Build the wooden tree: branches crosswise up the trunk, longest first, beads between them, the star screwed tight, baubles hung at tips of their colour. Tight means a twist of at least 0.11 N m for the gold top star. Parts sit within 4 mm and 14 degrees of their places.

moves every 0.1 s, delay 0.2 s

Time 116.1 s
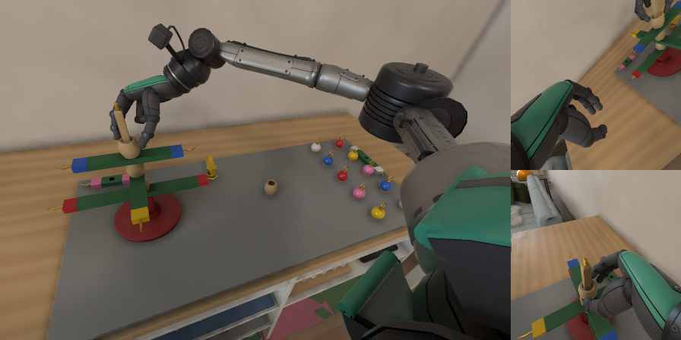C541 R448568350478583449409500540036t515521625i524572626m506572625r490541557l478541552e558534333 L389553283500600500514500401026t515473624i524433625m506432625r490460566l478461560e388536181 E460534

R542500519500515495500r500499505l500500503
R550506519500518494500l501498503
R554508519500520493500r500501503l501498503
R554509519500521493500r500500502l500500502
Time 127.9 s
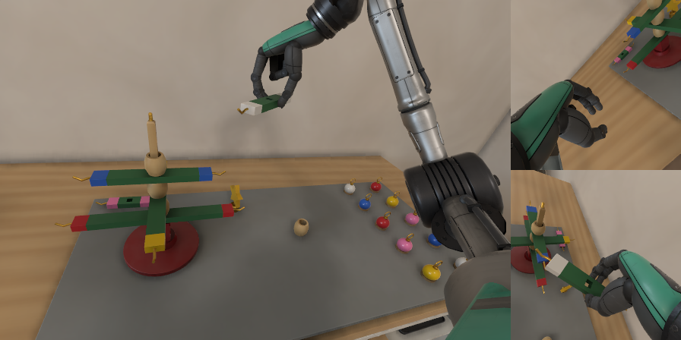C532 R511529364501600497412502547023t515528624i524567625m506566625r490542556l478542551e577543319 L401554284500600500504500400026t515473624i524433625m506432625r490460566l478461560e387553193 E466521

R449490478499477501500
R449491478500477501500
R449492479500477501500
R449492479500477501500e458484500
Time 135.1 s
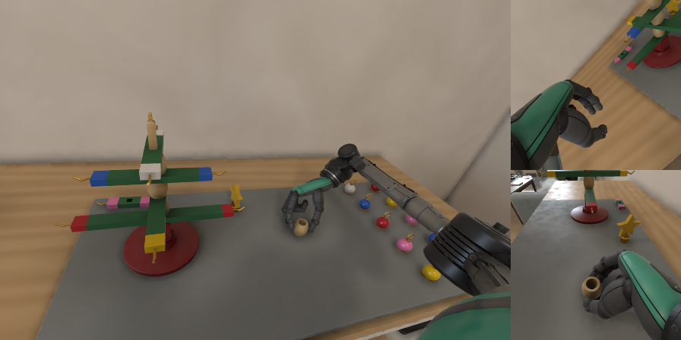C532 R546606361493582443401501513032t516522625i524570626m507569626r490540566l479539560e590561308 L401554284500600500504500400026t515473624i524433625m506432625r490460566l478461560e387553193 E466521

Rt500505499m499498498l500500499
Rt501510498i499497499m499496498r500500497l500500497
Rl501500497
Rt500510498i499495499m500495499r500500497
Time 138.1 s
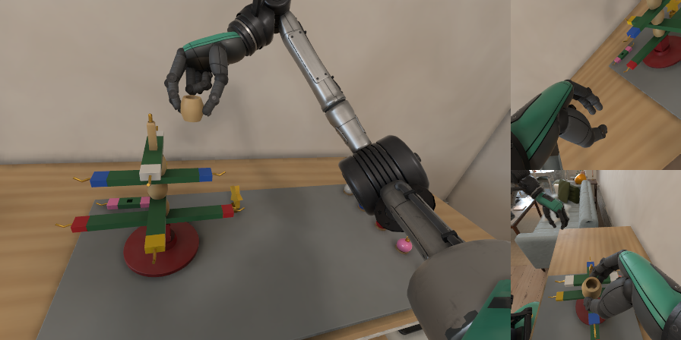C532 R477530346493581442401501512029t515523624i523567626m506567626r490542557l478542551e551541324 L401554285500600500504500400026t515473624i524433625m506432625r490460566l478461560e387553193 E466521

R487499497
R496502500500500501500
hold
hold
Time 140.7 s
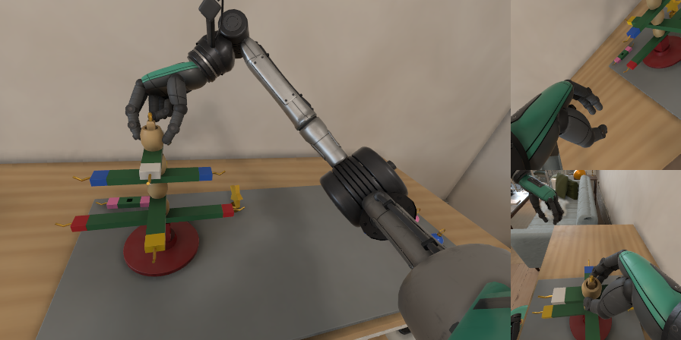C532 R464545343494583445401501512030t515522624i524567626m506567626r490542557l478542551e548548323 L401554284500600500504500400026t515473624i524433625m506432625r490460566l478461560e387553193 E466521

R501496502t500498500i500503500m500503500
R501491506t500498500i500503500m500503500
R502485511501500500500t500493500i500509500m500510500r500499502l500499501
R505482515502499500500i500509500m500510500r500497504l501497503
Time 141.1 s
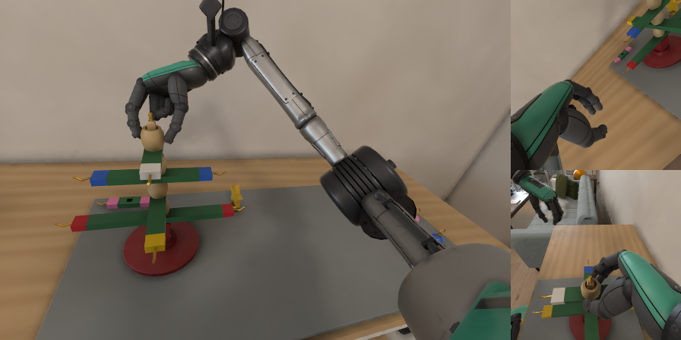C532 R465544343494583445401501512035t515520625i524570626m506569626r490542557l478542551e548547323 L401554284500600500504500400026t515473624i524433625m506432625r490460566l478461560e387553193 E466521

R513487520506495501500t500496500r500499506l501498505
R522495524510490502500
R532504527515485503500r500499503l500499503
R540511529518482503500r500500502l500500502
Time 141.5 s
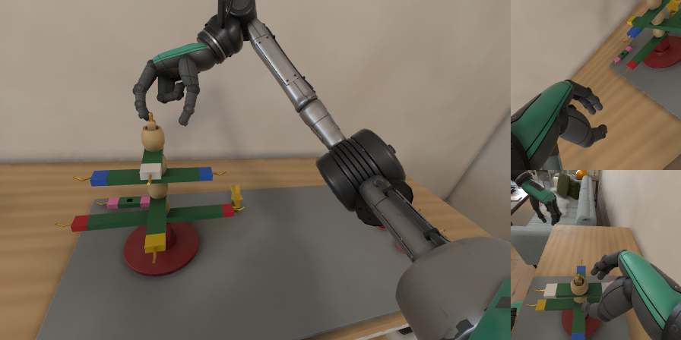C532 R469539351496586450400500507050t515514625i524579626m506580626r490540562l479539556e544541324 L401554284500600500504500400026t515473624i524433625m506432625r490460566l478461560e387553193 E466521

R544515530520481503500r500500502l500500502
R544515530520481503500r500500502
R542515529519482503500l500500501
R538514527518483503500r500500501
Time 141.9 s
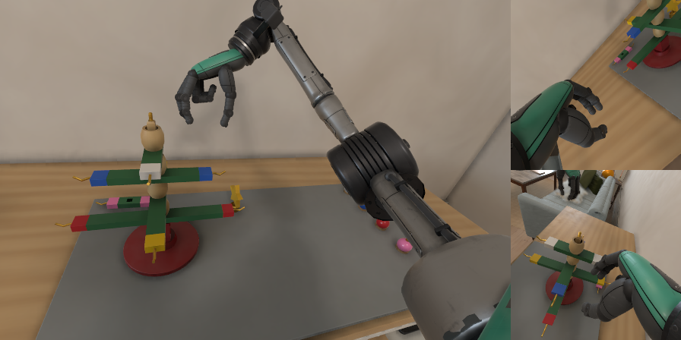C532 R486544364501597474402496481051t515514625i524580626m506580626r490540565l478539558e547538324 L401554284500600500504500400026t515473624i524433625m506432625r490460566l478461560e387553193 E466521

R529511520514487502500e515497499
R519507513509491501500
R509503506
hold
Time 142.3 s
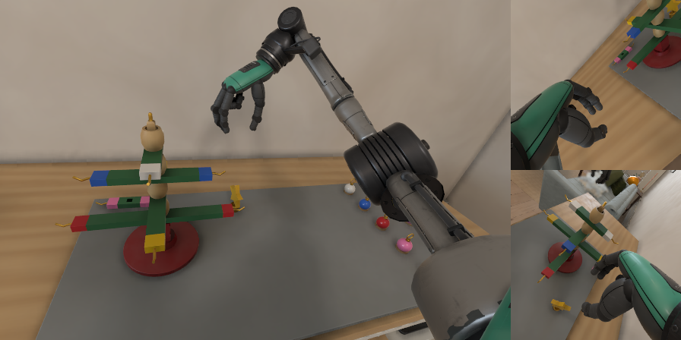C532 R501550375501600497409499460051t515514625i524580626m506580626r490540566l478539559e554537324 L401554284500600500504500400026t515473624i524433625m506432625r490460566l478461560e387553193 E466521

R500499500500500500500
hold
R500500499 L500500500
R499507500e496513502 L500506500500500499500e500511504
R499517501e492529505 L500516501e499525508
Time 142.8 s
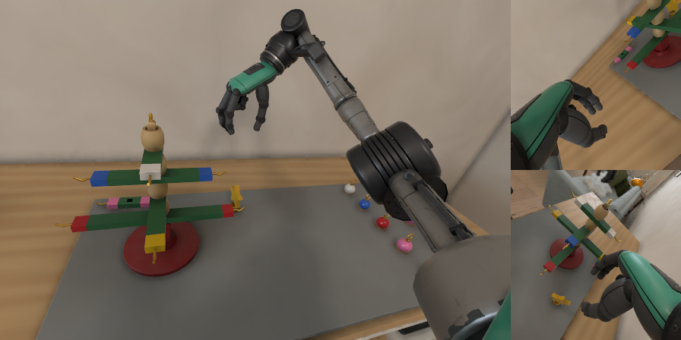C532 R502550376501600499410500457051t515514625i524580626m506580626r490540566l478539559e555537324 L401554285500600500504500400026t515473624i524433625m506432625r490460566l478461560e387553193 E466521

R499527502e491540507 L499526502e498534510
R499528503e497538507 L499528502499500500500e497535508
R500524501499500500500e502532507 L500525500e497532508
R502519499e504528507 L501519499e496529508
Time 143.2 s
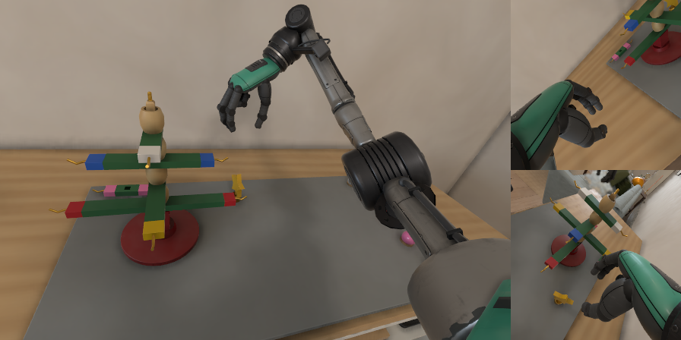C533 R504551374501600499409500458051t515514625i524580626m506580626r490540566l478539559e555540322 L403555282501600499503499400026t515473624i524433625m506432625r490460566l478461560e389554192 E466521

R502515497e505526507 L501515498e495527509
R501509498501500500500e505523507 L501509498501500500500e495525512
R501501498e503512505 L501501498e497516510
R501496498
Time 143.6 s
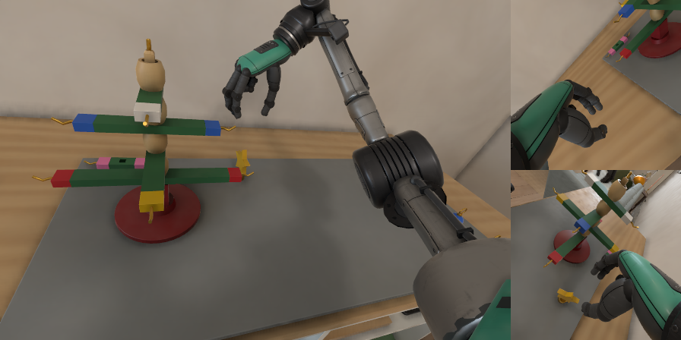C536 R509547368501600498409500458051t515514625i524580626m506580626r490540566l478539559e560540319 L407551277500600499502499400026t515473624i524433625m506432625r490460566l478461560e390555191 E466521

hold
hold
R500503501500500500500
E500498
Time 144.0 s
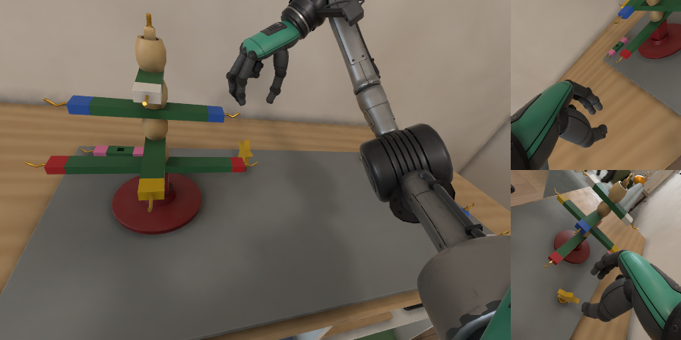C537 R510542366500600499409500459051t515514625i524580626m506580626r490540566l478539559e562539319 L408547276500600500502500400026t515473624i524433625m506432625r490460566l478461560e390555193 E466521

E503483
R500499499 E507459
E511439
E511439
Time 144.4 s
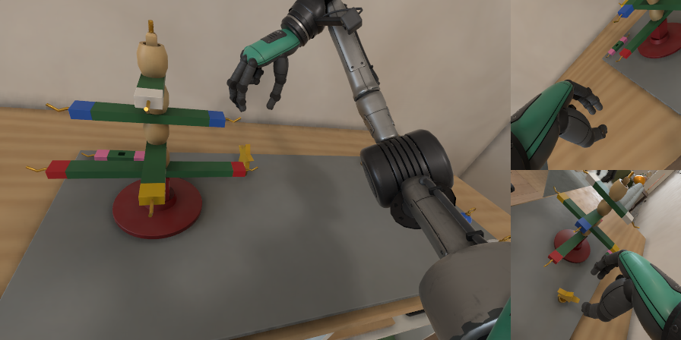C535 R511544366500600499409500459051t515514625i524580626m506580626r490540566l478539559e563540318 L409548276501600500502500400026t515473624i524433625m506432625r490460566l478461560e390556193 E466519

E508458
hold
hold
hold
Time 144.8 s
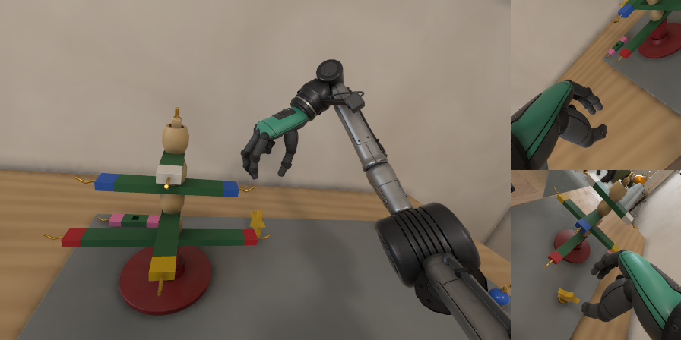C523 R518549364500600499407500463051t515514625i524580626m506580626r490540566l478539559e568545314 L412553279500600500497500400026t515473624i524433625m506432625r490460566l478461560e389561197 E468506

hold
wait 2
L503500508t500504500i500496500m500496500
L507500519500499499500t500508500i500492500m500492500
L512500534500498498500
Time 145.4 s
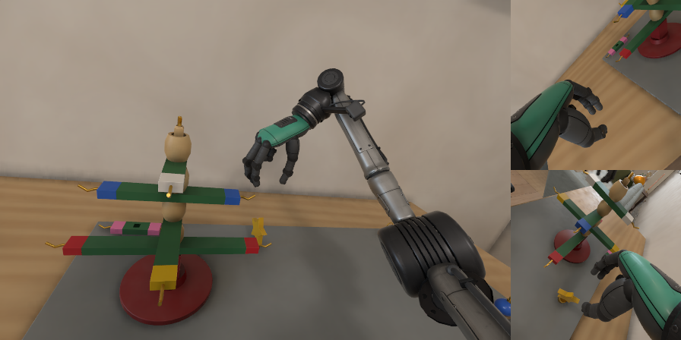C522 R519549364500600499407500463051t515514625i524580626m506580626r490540566l478539559e568546314 L412553279500600500497500400026t515473624i524433625m506432625r490460566l478461560e389561197 E469505

L516500545501497498500t500505500
L518500553501496497500
L519500556501496497500
L520502557501496497500
